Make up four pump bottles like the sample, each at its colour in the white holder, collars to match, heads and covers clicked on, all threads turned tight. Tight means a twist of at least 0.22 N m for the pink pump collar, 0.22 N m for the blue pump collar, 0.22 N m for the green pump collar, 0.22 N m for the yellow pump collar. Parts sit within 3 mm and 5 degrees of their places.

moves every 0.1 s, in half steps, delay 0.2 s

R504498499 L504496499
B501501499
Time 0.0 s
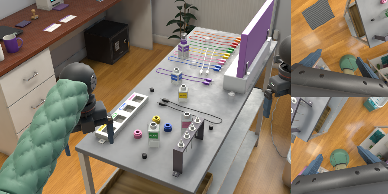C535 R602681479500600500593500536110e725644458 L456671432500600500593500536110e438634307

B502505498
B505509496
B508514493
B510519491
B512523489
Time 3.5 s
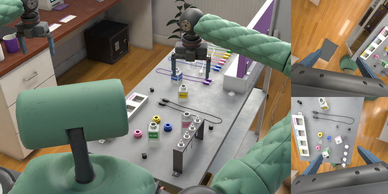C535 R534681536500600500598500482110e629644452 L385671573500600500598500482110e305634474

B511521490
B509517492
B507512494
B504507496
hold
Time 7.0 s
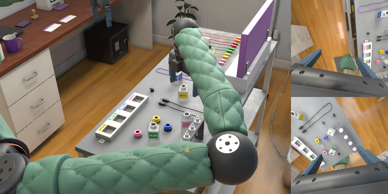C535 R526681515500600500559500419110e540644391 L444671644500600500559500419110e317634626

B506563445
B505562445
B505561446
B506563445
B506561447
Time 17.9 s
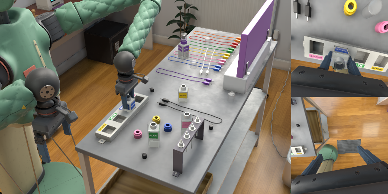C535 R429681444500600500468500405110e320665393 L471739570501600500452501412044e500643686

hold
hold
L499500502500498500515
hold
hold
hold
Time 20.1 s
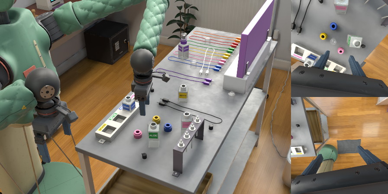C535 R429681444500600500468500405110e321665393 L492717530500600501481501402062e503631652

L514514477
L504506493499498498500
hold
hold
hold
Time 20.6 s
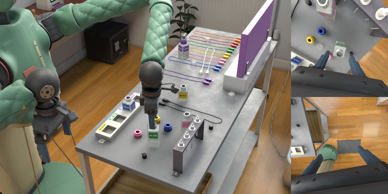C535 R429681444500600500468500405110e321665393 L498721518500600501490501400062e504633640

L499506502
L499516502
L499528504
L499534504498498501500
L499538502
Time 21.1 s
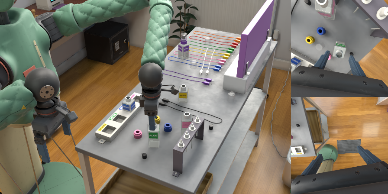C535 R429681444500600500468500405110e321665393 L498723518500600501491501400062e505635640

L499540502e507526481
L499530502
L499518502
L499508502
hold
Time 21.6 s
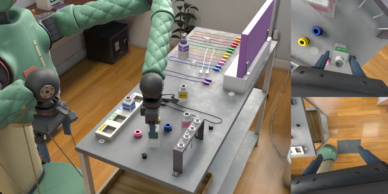C535 R429681444500600500468500405110e320664393 L498734518500600500491500400062e506640639

hold
L499496502500500500477
hold
hold
hold
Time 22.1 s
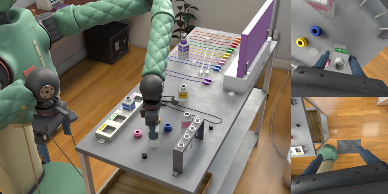C535 R429681444500600500468500405110e320665393 L498735518500600500491500400056e506641639

L499496502
L499486502500500500494
L497472505
L489456511500502500500
L477444523500506500500e493476512
L452448544500514500500e492474531
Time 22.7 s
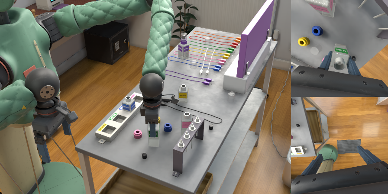C535 R429681444500600500468500405110e320665393 L498732518500600500491500400044e506639639

L431464565500522500500e493480548
L421480576500526500500e494490552
L418488579501526502500e495498549
L418496577501526502500e494498547
L421502574500526500500
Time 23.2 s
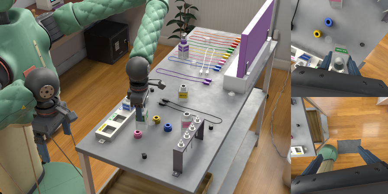C535 R429681444500600500468500405110e321665393 L484722531501600500476500403044e503632652

L427508566502524499500
L440510554502518501500
L461508538501512502500
L476506525501508502500
L489502511500504500500
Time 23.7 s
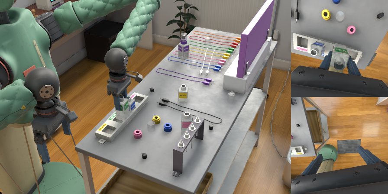C535 R429681444500600500468500405110e320665393 L465723549501600500455501410044e502631664

hold
L497498503
hold
hold
hold
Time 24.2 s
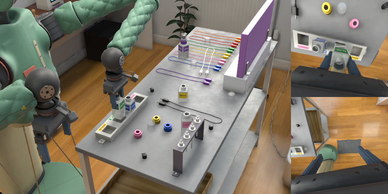C535 R429681444500600500468500405110e320665393 L461724552500600500452500412044e502632666

L499508502
L498518501e507512488
L498526501e508514485
L501530502e509520487
L499530502e509522489
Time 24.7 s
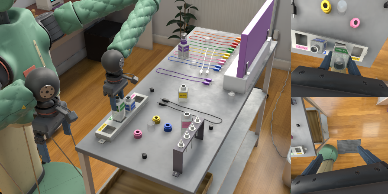C535 R429681444500600500468500405110e321665393 L461727552500600500452500412044e502633665

L499522502
L499510502
hold
hold
L499500502500500500515
hold
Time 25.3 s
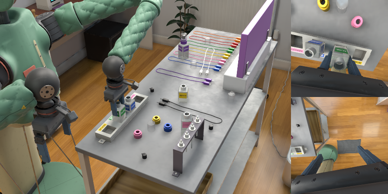C535 R429681444500600500468500405110e320665393 L461733552500600500452500412044e503637663

hold
hold
L499490502
L499478502
L499460502500500500503
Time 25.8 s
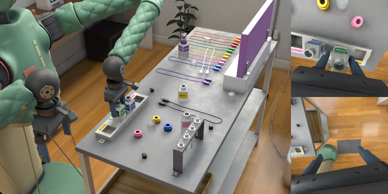C535 R429681444500600500468500405110e320665393 L461734552500600500452500412059e504637663

L501438502
L520428497500510500500e487470514
L553430487500524500500e491480513
L581444479500536500500e498500509
L599464475500546500500e506518500
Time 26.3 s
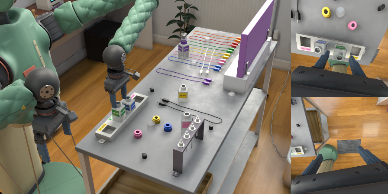C535 R429681444500600500468500405110e320665393 L465720551500600500447500415062e501631667

L608482472500550500500e512528490
L612490471500552500500e514528482
L610498471499552498500e516534475
L610504471499550498500e517538472
L608508470499550498500e518538466
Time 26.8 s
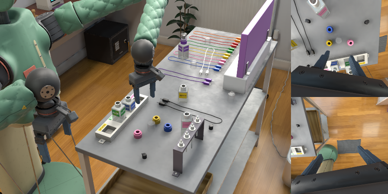C535 R429681444500600500468500405110e321665393 L494713543499600500415500447062e502633668

L610514471499552498500e517538458
L601518474499548498500e517538456
L589520477499540498500e515536456
L566520482499530498500e512530461
L542516488499520498500
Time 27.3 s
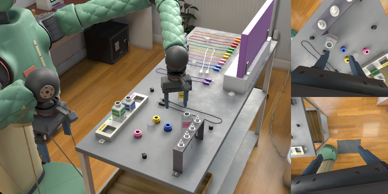C535 R429681444500600500468500405110e320665393 L523717535499600500400499490062e506643660

L520510497499510498500
L504504501
hold
hold
hold
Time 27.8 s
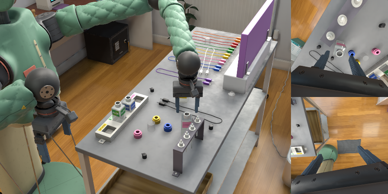C535 R429681444500600500468500405110e320665393 L532720533500600500400500503062e507647656

L499506502500502500500
L499516502
L499528502
L499538502498502501500
L499544502e506526484
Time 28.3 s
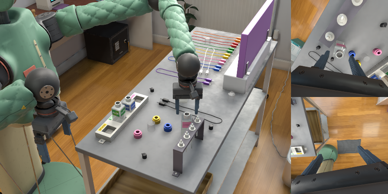C535 R429681444500600500468500405110e320665393 L532723532500600501400500504062e507648656

L499542502499502498500
L499528502499502498500
L499518502500502500477
L499508502
hold
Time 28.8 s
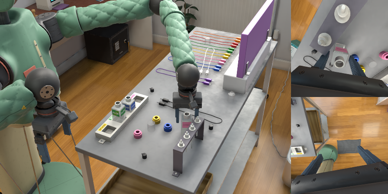C535 R429681444500600500468500405110e320665393 L532734533500600500400500506062e508653655

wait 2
L499486502500500500494
L499470502
L499446502
L497428503e496472493
L499418502e493462491
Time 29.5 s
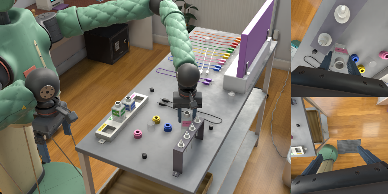C535 R429681444500600500468500405110e320665393 L532732532500600500400500507044e508653655

L499418502
L499416502
L494424508500496500500
L468450536500480500500e490476525
L440486567500464500500e487482558
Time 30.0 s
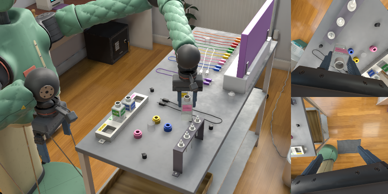C535 R429681444500600500468500405110e320665393 L531711533500600500400500507044e506643656

L425506583500454500500e485492573
L420520587501450502500e485500573
L418528587501448502500e483506573
L420532585501450502500e481508574
L422534584500450500500e479510572
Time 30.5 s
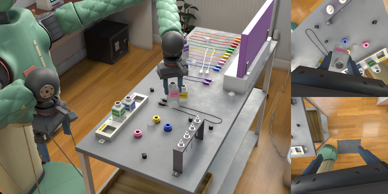C535 R429681444500600500468500405110e320665393 L516708549501600500404501473044e501637674

L422534584500450500500e477510573
L418536587501450502500e475514573
L422534584501452502500e475518567
L430532576501456502500e476518563
L440528567500462500500e477516552
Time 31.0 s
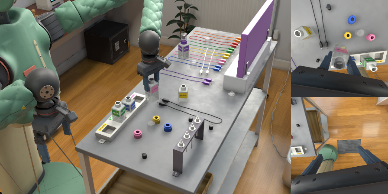C535 R429681444500600500468500405110e320665393 L495717572501600500427501431044e494639697

L458518545500474500500
L475510528500484500500
L487504514501492502500
hold
L499498502
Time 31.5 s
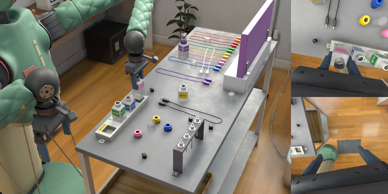C535 R429681444500600500468500405110e320665393 L481724587501600500451500413044e488642710

hold
hold
hold
L499506502
L499518502
L499526502
